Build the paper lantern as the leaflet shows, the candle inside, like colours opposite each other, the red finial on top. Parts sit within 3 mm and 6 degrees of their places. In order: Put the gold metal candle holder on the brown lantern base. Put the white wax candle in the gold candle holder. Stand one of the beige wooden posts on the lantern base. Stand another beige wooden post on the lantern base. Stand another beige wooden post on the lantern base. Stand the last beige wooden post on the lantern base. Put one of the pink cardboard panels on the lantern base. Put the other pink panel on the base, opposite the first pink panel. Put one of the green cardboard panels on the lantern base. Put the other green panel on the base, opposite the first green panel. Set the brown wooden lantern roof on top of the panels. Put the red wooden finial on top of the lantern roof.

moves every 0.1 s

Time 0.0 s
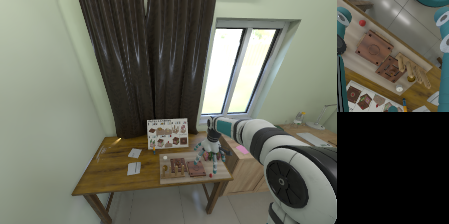C529 R559644365500600500402500520158t500410647i585472647m553573647r447573647l415472647e552541272 E512529

R501499499
B504499504
B513495516
B524490531
B535487544
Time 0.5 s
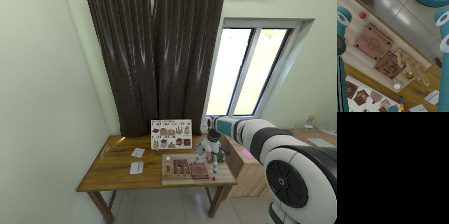C529 R559643366500600500402500520158t500410647i585472647m553573647r447573647l415472647e553541271 E512529

B542485552
B545484556
B543485555
R500499498 B538486549
B530489538
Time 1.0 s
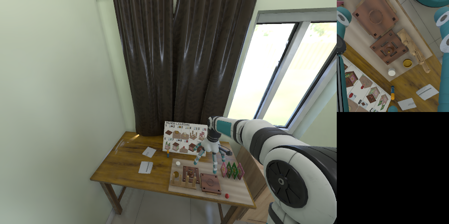C529 R558644365500600500402500520158t500410647i585472647m553573647r447573647l415472647e552541269 E512529

B519493523
B507498509
hold
hold
hold
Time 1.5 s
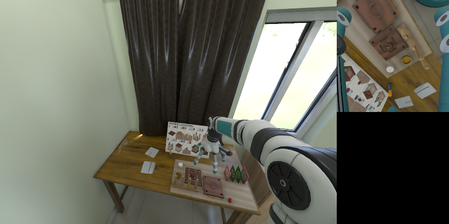C529 R559643365500600500402500520158t500410647i585472647m553573647r447573647l415472647e553541271 E512529

hold
hold
hold
hold
E496503
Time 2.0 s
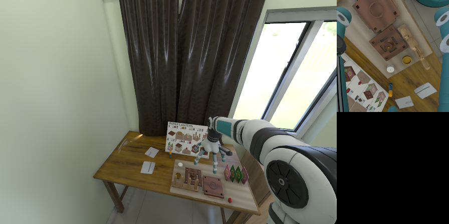C529 R559643365500600500402500520158t500410647i585472647m553573647r447573647l415472647e552541272 E512529

E476517
E445539
E414561
E396574
E398573
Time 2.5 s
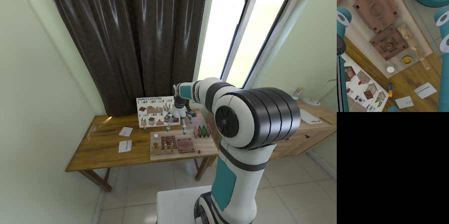C544 R506638380500600500401500484158t500410647i585472647m553573647r447573647l415472647e533535290 E491544

E420557
hold
hold
hold
hold
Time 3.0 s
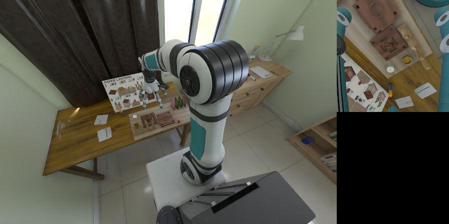C553 R473635379500600500407500463158t500410647i585472647m553573647r447573647l415472647e519532298 E478553

hold
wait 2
R495504496500504500500t500503500i497501500m498498500r502498500l503501500
R489508493500508500500t500506500i494502500m496495500r504495500l506502500
R485510491500510500500t500509500i491503500m495493500r505493500l509503500
R484509491500511500500t500510500i491503500m494492500r506492500l509503500
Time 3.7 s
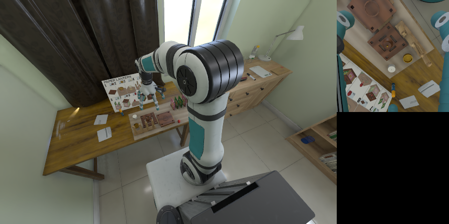C553 R468638377500600500404500472152t500416647i579474647m549568647r451568647l421474647e518533299 E478553

R484508491500512501500t500509500i490503500m494491500r506491500l510503500
R483507490500512501500t500507500i490503500m494491500r506491500l510503500
R483507489500512500500t500505500i490503500m494491500r506491500l510503500
R483506490500512500500t500505500i490504500m494491500r506491500l510504500
R483506491500512501500t500506500i490504500m494491500r506491500l510504500
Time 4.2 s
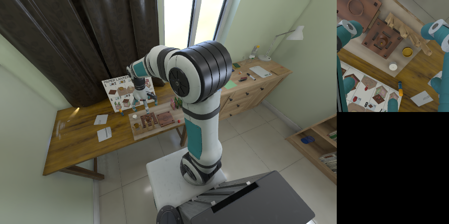C553 R458643372501600500400501494123t500428647i565479647m540555647r460555647l435479647e514534300 E478553

R483507491500512501500t500507500i490504500m493491500r507491500l510504500
R483509490500512500500t500508500i489503500m493491500r507491500l511503500
R484510490500511500500t500509500i489503500m493491500r507491500l511503500
R485512491500510501500t500509500i489503500m493491500r507491500l511503500
R486514492500510501500t500509500i489504500m493490500r507491500l511504500
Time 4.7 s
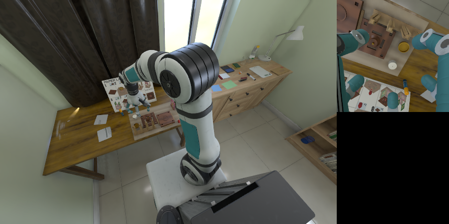C553 R449648367500600500401500516093t500440647i549484647m530542647r470542647l451484647e509536302 E478553

R486516492500510500500t500508500i489504500m493490500r507490500l511504500
R487516492500509500500t500509500i488504500m493490500r507490500l512504500
R488518492500508500500t500510500i494502500m497495500r503495500l506502500
R489519493500508501500t500511500i495501500m497496500r503496500l505501500
R489519494500508501500t500512500
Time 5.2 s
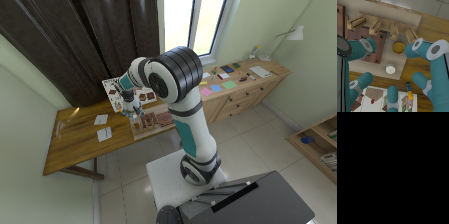C553 R441658363500600500405500533066t500454647i537488647m523531647r477531647l463488647e502539305 E478553

R490520494500508501500t500504499i493502498m496495498r504495498l507502498
R491520494500507500500t500511496i483506493m489486493r511485493l517506493
R492521494500506500500t500503500i501500500m500501500r500501500l499500500
R493518495501505501500t500506499i496501499m498497499r503496499l504501499
R495514497501504501500t500498502i509497503m506508503r494508503l491497503
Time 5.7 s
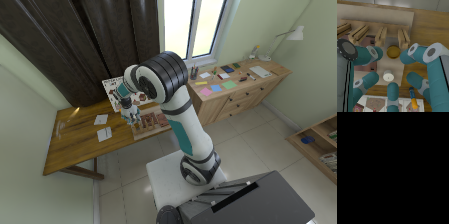C553 R436670361500600500410500544048t500465646i529490645m518525645r482525645l471490645e496543308 E478553

R498507498500502500500
Rt500498501
R501499499
hold
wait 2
R502498499
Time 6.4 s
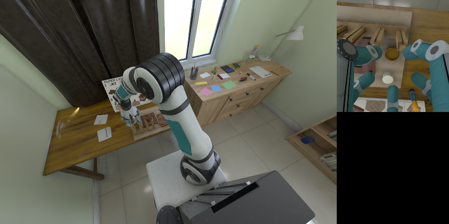C553 R435672360500600500411500546057t500464647i534489646m521530646r479529646l466489646e494544309 E478553

hold
hold
hold
R501497502500507500500t500496500i504499500m502503500r498503500l496499500
R499495505500516500500
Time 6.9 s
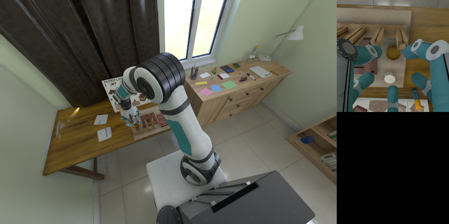C553 R435671360500600500413500550058t500463647i535489646m522530646r478530646l465489646e495544309 E478553

R497495510500526500500
R495497513500534501500
R495499515500539500500
R494499516501541500500
R494501517501541500500
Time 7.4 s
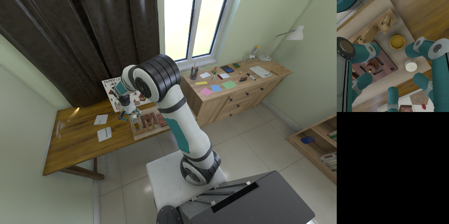C553 R432670368500600500460500591064t500460647i538488646m523532646r477532646l462488646e492547313 E478553

R494506516500540500500
R495521514500535501500
R496537510501528501500
R499549505501516500500
R500552502500506500500
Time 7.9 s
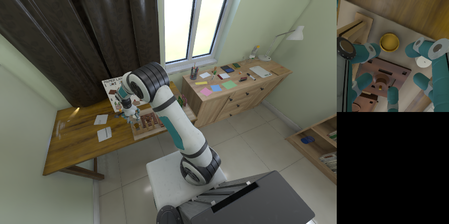C553 R429688374501600500516500599064t500460647i538488646m523533646r477532646l462488646e485556321 E478553

R501548500
R502540499
R501528499501500501500
R501517500
R501507500
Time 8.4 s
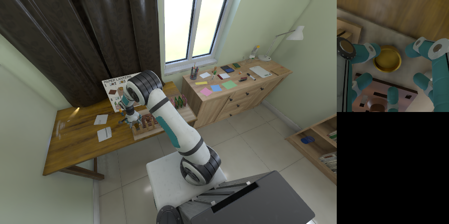C553 R429706375500600500517500599064t500460647i538488646m523533646r477532646l462488646e479567327 E478553

hold
R501499499
hold
R501500499
R501505499
R501511498
R501512498
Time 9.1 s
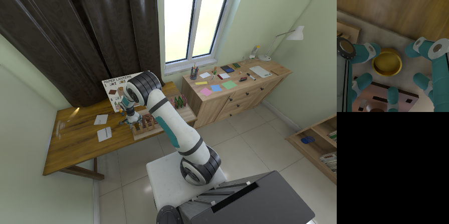C553 R429708374500600500517500599064t500460647i538488646m523533646r477532646l462488646e478569328 E478553

R501509499
R502504500
hold
hold
hold
Rt500504500i497501500m499498500r502498500l503501500
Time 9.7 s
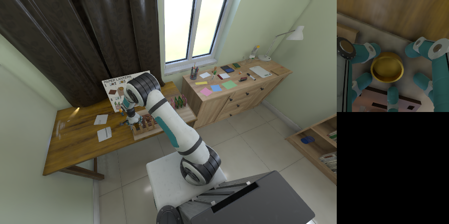C553 R429711374500600500517500599064t500460647i538488646m523533646r477532646l462488646e477571329 E478553

Rt500507500i494502500m496495500r504495500l506502500
Rt500510500i491503500m495492500r506492500l509503500
Rt500505500i496501500m497495500r502496500l504501500
Rt500505500i496501500m498496500r502496500l504501500
Rt500501500i499500500m499499500r500499500l501500500
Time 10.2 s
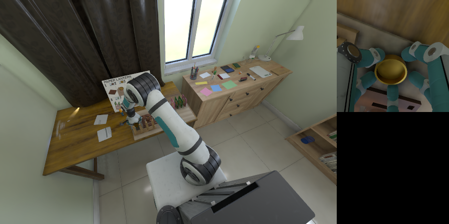C553 R429711374500600500517500599047t500469647i531490646m519526646r481526646l469490646e477571329 E478553

Rt500509496i488504495m493490495r508490495l512504495
Rt500517492i478507489m486481489r514481489l523507489
Rt500520490i474508486m484478486r516478486l526508486
Ri478507488m486481488l523507488
Rt500517492i479507489m487482489r513480488
Ri480507490m487483490r513481489l522506489
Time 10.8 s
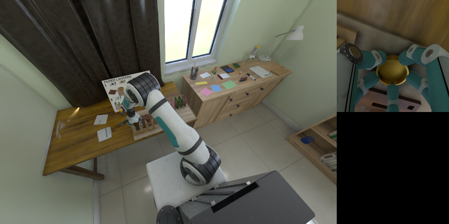C553 R429711374500600500517500599039t500472645i526491644m516522644r484522645l473492645e477571329 E478553

R501493499t500516493i481507491m488484491l521506490
R501482499500499500500i481506491m488485491r512482490
R501466500t500515493i482506491r512483490l520505490
R501451500500499500500t500514494i483505492m489486492r511484491l519505492
R506446501500498500500t500513494i485505493m490487493r510485492l517504492
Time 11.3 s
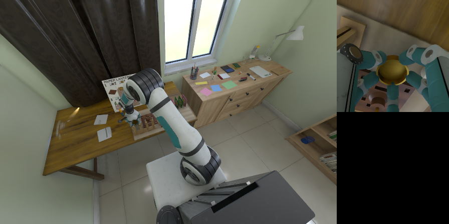C553 R429698374500600500515500599039t500472646i526492645m516522645r484523645l473491645e482562324 E478553

R516451503t500512495m491488494r509486493l516504493
R532466507499497500500t500511495i487504494m492489494l515504493
R548484511499496500500r508487493
R557496514500496500500t500510496i488503495m492490495r508488494l514504494
R560499515500496500500i489503495m493490495r507488494l513503494
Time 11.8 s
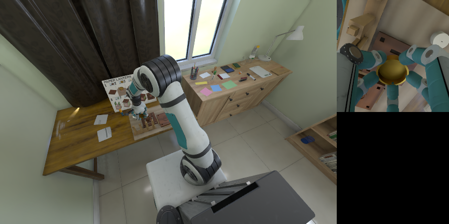C553 R448683379499600500509500600040t500472646i526492645m516522645r483523645l473491645e495550322 E478553

R560500514500496499500m493491495
R560500513500496499500r507489494
R560499513500495499500t500509496i490503496r507489495l512503495
R560499514500495500500m494492496
R554507513501496500500r506490495
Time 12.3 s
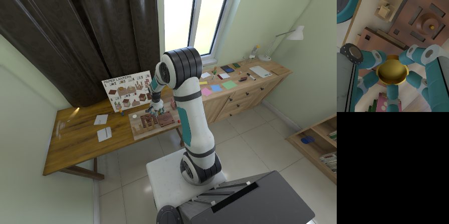C553 R480683387499600500501500600040t500472646i526491645m516522645r483523645l473491645e510546324 E478553

R543521510501497499500
R527533506500497499500l511503495
R511539502
R503536500
R500526499
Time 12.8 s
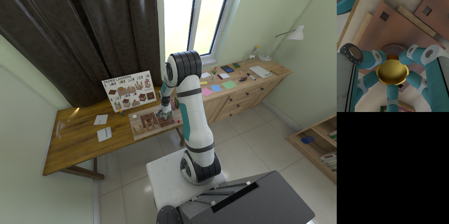C553 R492700390500600500496500600040t500472646i526491645m516522645r483523645l473491645e512554335 E478553

R500514499
R501505499
hold
hold
hold
R500499500
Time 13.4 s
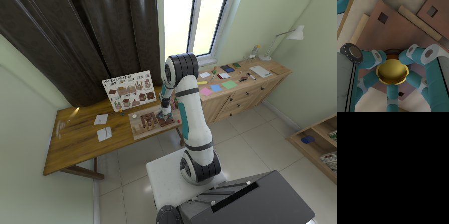C553 R492704390500600500497500600040t500472646i526491645m516522645r483523645l473491645e511556337 E478553

R500500501
R500502501
R501503500
R501503499
R501503499
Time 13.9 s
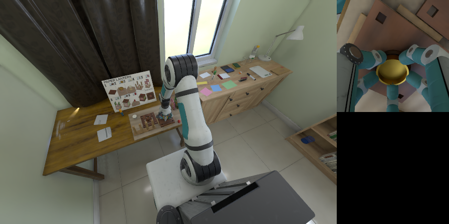C553 R492706390500600500497500600040t500472646i526491645m516522645r483523645l473491645e510557338 E478553

R501502499
Ri489502495
R501501499
hold
Rt500510496i488503495m494491496r506489495l512504495
R501499500
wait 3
Rt500506497i493502497m496495497r504493497l508502497
Rt500501500i499500500m499499500r501499500l501500500
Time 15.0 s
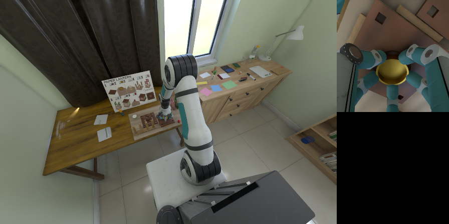C553 R492706390500600500497500600040t500472646i526491645m516522645r483522645l472491645e510558338 E478553

Rt500499500i501500500m500501500r500501500l499500500
Rm500501500r499501500l499500500
Rt500499500i501500500m501501500
Rr499501500l499500500
Rt500497500i503499500m502502500r498502500l498499500
